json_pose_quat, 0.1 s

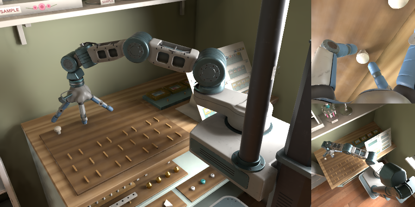R 634 374 40, 0 0 -100, 95 -30 0, 41, tips 0 -30 157, 124 0 138, 0 30 157, -124 0 138. Base. Camera -375 694 645, 72 -51 -48, -59 -80 -4
{"arm": {"position": [0.634, 0.374, 0.040], "rotation": [0.001, -0.806, -0.591, 0.001], "gripper": 0.041, "thumb": [0.000, -0.030, 0.157], "index": [0.124, 0.000, 0.138], "middle": [0.000, 0.030, 0.157], "ring": [-0.124, 0.000, 0.138]}, "base": [0.000, 0.000, 0.000]}

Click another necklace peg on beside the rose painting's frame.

{"arm": {"gripper": 0.029, "thumb": [0.000, -0.022, 0.157], "index": [0.123, 0.000, 0.139], "middle": [0.000, 0.022, 0.157], "ring": [-0.123, 0.000, 0.139]}}
